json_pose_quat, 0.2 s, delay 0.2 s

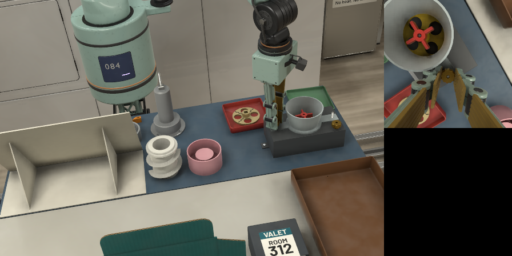R 676 473 102, 0 0 -100, 76 -65 0, 25. Camera 1817 169 1037, -78 4 -63, 13 99 -10
{"arm": {"position": [0.676, 0.473, 0.102], "rotation": [0.001, 0.909, 0.416, -0.001], "gripper": 0.025}}

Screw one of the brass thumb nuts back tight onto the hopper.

{"arm": {"position": [0.677, 0.473, 0.102], "rotation": [0.001, 0.826, 0.564, 0.000], "gripper": 0.040}}
